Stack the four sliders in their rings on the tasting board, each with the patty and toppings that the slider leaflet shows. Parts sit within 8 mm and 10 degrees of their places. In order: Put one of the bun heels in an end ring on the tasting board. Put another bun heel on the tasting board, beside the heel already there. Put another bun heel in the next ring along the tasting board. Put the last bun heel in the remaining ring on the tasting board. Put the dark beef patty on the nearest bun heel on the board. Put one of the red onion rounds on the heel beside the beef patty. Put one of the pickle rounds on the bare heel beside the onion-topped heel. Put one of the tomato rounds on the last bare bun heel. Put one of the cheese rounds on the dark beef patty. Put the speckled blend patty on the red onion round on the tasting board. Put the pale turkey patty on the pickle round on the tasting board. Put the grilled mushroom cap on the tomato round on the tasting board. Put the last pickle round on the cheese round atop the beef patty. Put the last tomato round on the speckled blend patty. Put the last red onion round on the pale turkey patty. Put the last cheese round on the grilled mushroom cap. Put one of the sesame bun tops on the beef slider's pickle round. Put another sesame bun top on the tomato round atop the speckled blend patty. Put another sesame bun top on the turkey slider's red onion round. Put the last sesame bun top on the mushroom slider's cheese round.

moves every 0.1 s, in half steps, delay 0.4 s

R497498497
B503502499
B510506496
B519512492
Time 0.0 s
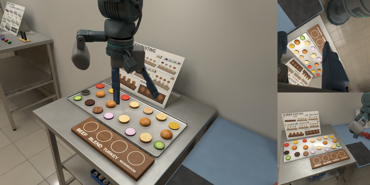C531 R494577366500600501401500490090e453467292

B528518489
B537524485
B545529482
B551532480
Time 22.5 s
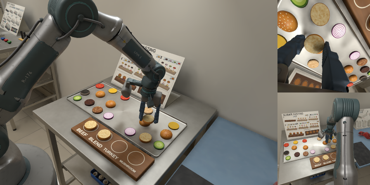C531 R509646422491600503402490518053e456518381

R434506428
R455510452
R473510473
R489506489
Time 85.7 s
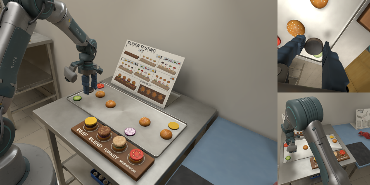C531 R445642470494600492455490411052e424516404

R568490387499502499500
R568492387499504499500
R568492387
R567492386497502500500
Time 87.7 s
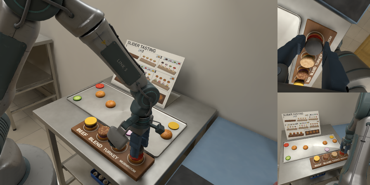C531 R508642373494599491448490415052e450508360

R499518499
R497518497
R497514497
R497508497500500500510
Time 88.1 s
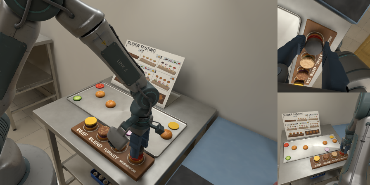C531 R508644373494599491448490415052e452508360

R499502496
R497500494
hold
hold
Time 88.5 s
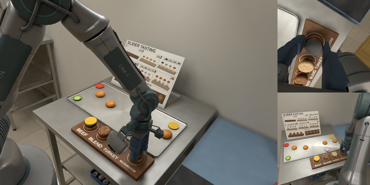C531 R508648373494599491448490415052e454510361

hold
hold
hold
R499480499
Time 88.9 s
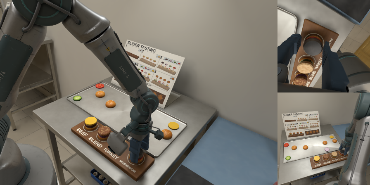C531 R508648372494599491448489416062e454510360

R494462503
R479450521500496500500
R462450546500492500500
R443464576500490500500
R429484596500490500500
R420498604500488500500
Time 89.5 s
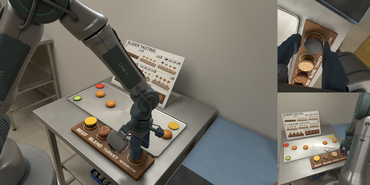C531 R507643373494599491448490415062e449507360

R419502606501488501493
R419504606501488501500
R419504606503488500500
R419504606503488500500
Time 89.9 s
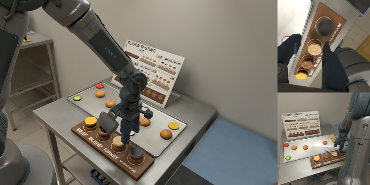C531 R493637393496599490455489411062e439504366

R420502607503490503500
R422504609503490503500
R420504607501488501500
R420504607501488501500
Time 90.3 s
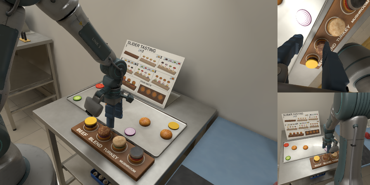C531 R478638413497599489462489408055e432504376

R420504607503488503500
R420504607503488503500
R420504607503488500500
R419506609503490500500
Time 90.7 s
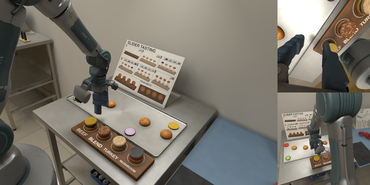C531 R459639438498599489471489405055e426507387

R422510606503490503500
R433522592503490503500
R446530573501492501500
R466532545503494500500
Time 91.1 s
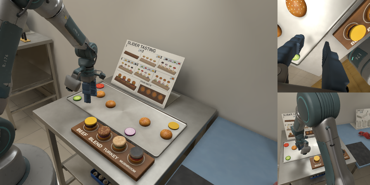C531 R444640458499599489479489403055e420512400

R484528521503496500500
R497516506
hold
R501498499501500501500
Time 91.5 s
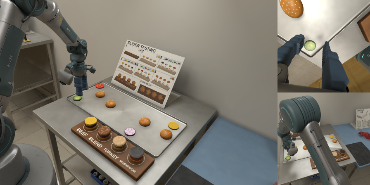C531 R430645476499599489485489402055e415520411

R500498497
hold
R499500499
R497508497
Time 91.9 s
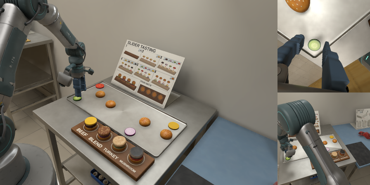C531 R429649477499599490486489402055e416522413

R496520496
R496532496
R497538497
R500530497
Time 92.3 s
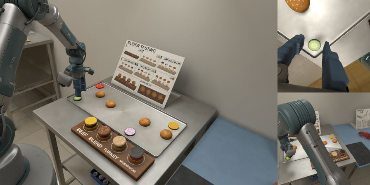C531 R429649477499599490486490401055e416522413

R500516497500500500481
R500506500
R499500504
R500498503
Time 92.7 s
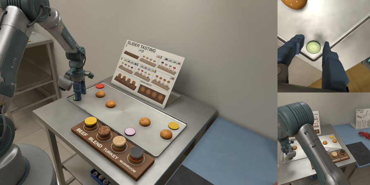C531 R429656477499599489486489402055e416525417

hold
hold
R499498499500500500493
R499498499500500500504
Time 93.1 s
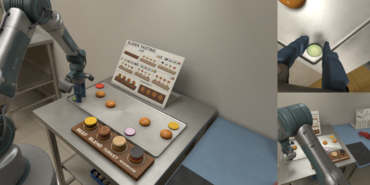C531 R429658477498599489486489402042e416526417

hold
hold
R500482497
R501466493
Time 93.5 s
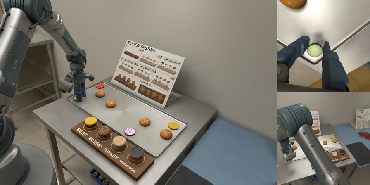C531 R429658478498599489486489402041e416526418

R511444475
R523436449
R539442422
R549460401
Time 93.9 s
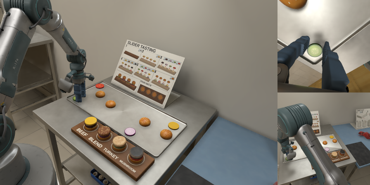C531 R429655477498599489486489402041e416524416

R554474393
R556480389
R556480389
R554480387
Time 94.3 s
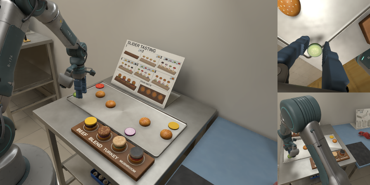C531 R435644465498600490486490401041e419514402

R553482389
R553486391
R547490405
R539496422
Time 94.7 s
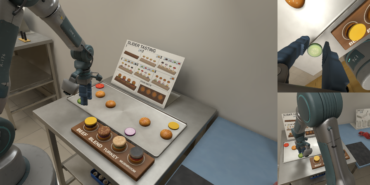C531 R448640443498600490486490401041e422506387

R526502446
R513506468
R504504487
R500502494500500500500
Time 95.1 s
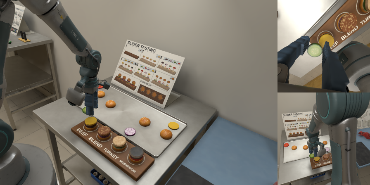C531 R459638422498600490486490401041e424502376

hold
hold
R497510500
R496522499
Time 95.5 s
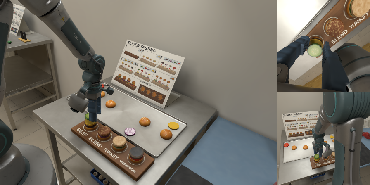C531 R462639416499599490486489401041e425502375

R496524499
R496516499501500499512
R496506496
R497500494
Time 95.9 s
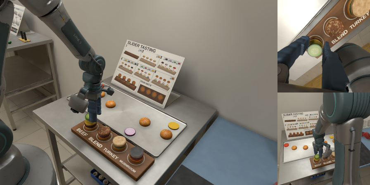C531 R462641416498599490486489402041e427502377

hold
hold
hold
hold
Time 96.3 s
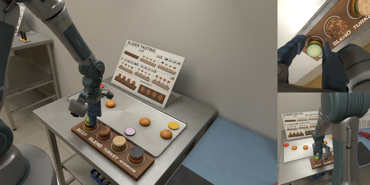C531 R462644416499599490486490401053e427503378

hold
R497482500
R496468504500504500500
R491462534500514500500
R487468566500524500500
R483482599500530500500
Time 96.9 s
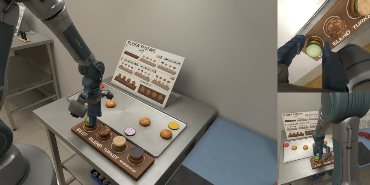C531 R462643416499599490486490401053e427503377

R480498616500536500507
R477506622500538500500
R478510623500536500500
R480510622503536500500
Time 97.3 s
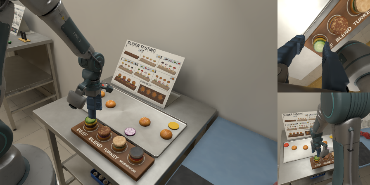C531 R459637429497599490471490405053e425503380

R481510623503536500500
R480508624503536500500
R481510626503536500500
R482510624503538500500
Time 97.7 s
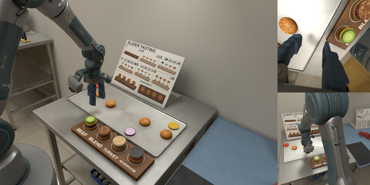C531 R455639455495599490447489416060e427512396

R482510624503538500500
R482512624504536499500
R484514620504534499500
R487516606503530500500
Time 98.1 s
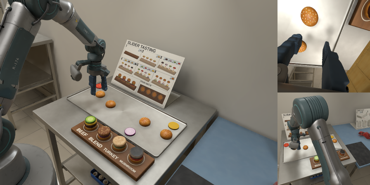C531 R450642481492599492426489434060e427524412

R491518585503526500500
R494520554503518500500
R497518528503512500500
R499510510
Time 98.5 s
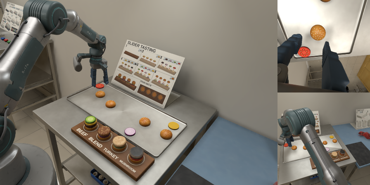C531 R447644504491599494413489452060e427541427

hold
R499496499501500499500
hold
hold
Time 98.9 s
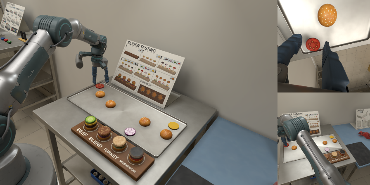C531 R446649514490599495408489463060e427549432

R499510499
R497522497
R497534497
R499536496
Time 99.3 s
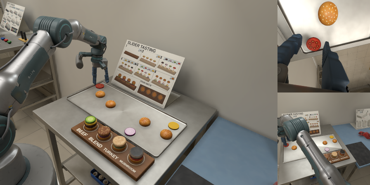C531 R446649515490599496408489463060e427549432

R499530496
R497516497501500499481
R499504499
R503498500
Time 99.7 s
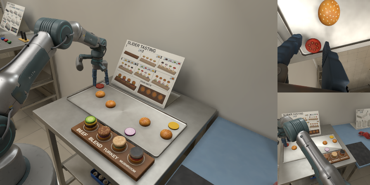C531 R446654515490599496408489463060e427552433

hold
hold
hold
hold
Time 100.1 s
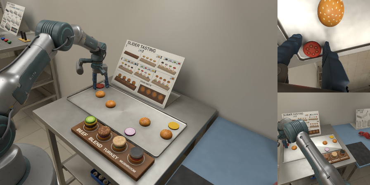C531 R446658515491600496408490463049e427553433

R499498499500500500493
R499498499500500500504
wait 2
R499480496
R499462493
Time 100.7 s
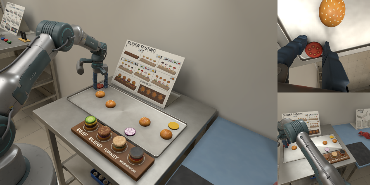C531 R446658515491600496408490463048e428554434

R503440475
R509432449
R516442414
R520462384499500501500
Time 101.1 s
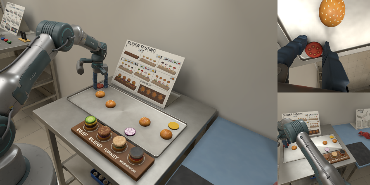C531 R446655514491600496408490463048e427551433

R522478369
R525482366
R523486367
R525486369
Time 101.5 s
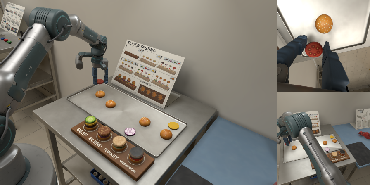C531 R449644502491600497408490463048e428533421

R525486369
R523484367
R523484367
R523486367
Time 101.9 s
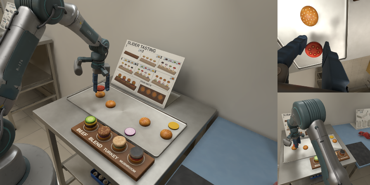C531 R456641471491600497408490463048e430518404

R523486367
R525486369
R526486367
R525490369
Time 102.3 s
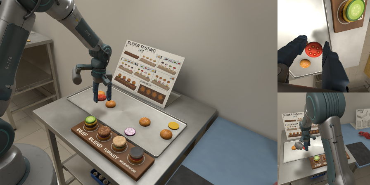C531 R462638443490600497408490463048e430508387

R522496383497498500500
R517506404
R512514438497500500500
R506518466
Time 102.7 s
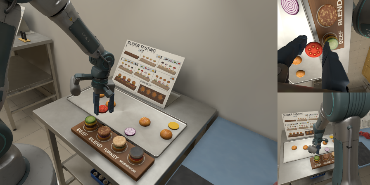C531 R467636419490600497408490463048e428501371

R501512487
hold
hold
R499504499
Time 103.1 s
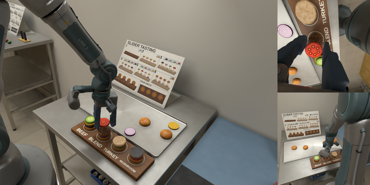C531 R471638401490599496408489462048e430500366

R500512497
R500518497
R499518499
R499514499
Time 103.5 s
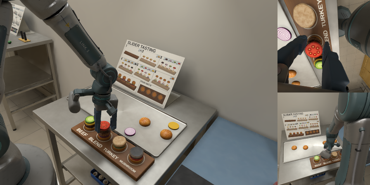C531 R471640401490599496408490462048e430501367

R499508499501500499512
R496502499
R494498497
R494498497
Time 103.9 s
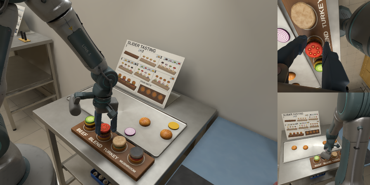C531 R471643401490599496408489462048e433502369

hold
hold
hold
hold
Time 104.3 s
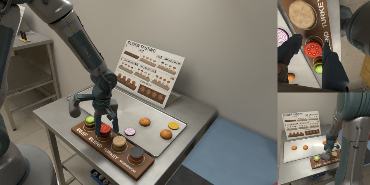C531 R471644401491599496408490462060e433502369

hold
R499480499
R504464504
R527456524500502500500
R555464547500504500500
R580488570500504500500
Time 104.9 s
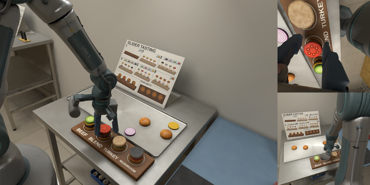C531 R471642401491599496408490462060e432502368

R592512578500504500500
R580536570500504500500
R559550551501504499500
R531546528501504499500
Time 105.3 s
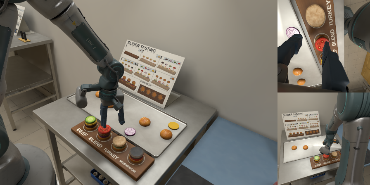C531 R484637412490599496407490465060e435504371

R513534510
R503518500
hold
R497498497
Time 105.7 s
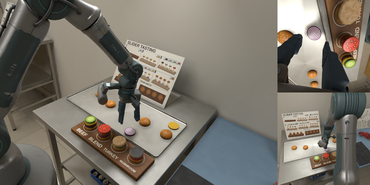C531 R494646422489599496406489467060e448514382

hold
hold
hold
R494510500
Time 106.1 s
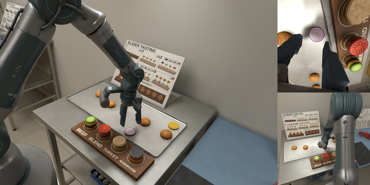C531 R495648422490599496406489467060e450515383

R493522501
R493532501
R497534500
R497528497
R499516499501500499480
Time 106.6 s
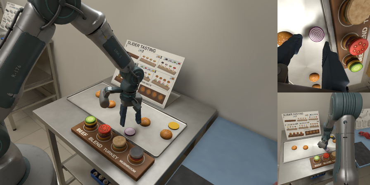C531 R494650422490599497406490467060e451516384

R500506500
R503500500
hold
hold
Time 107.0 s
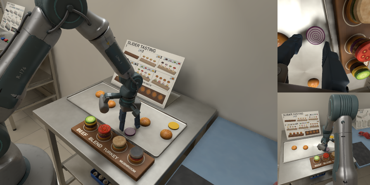C531 R494657423490599497406490467058e453519387

R499498499500500500493
R499498499500500500504
hold
hold
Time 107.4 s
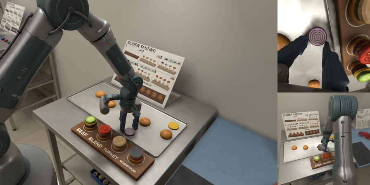C531 R495658423491599497406490467045e454519387

R496482499
R496460496
R490430482
R485412462
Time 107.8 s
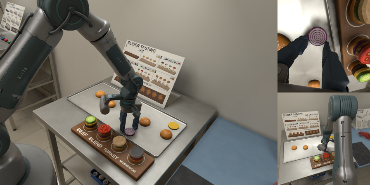C531 R495658423491599497406490467045e454519387

R471416431
R461434406
R459462402
R465486414
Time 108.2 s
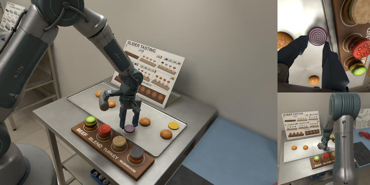C531 R493645419491600497406490467045e447512380

R478508443
R487518473
R494514491
hold
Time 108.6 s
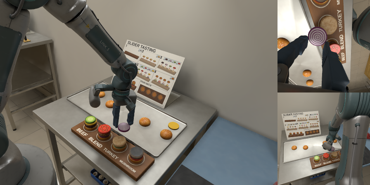C531 R487636403491600498406491467045e436503367

hold
hold
R497506497
R497514497
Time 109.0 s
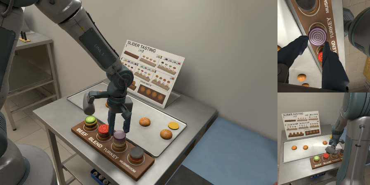C531 R485639397490599497406490467045e437503366

R497518497
R499518499
R499514499
R497508497500500500513
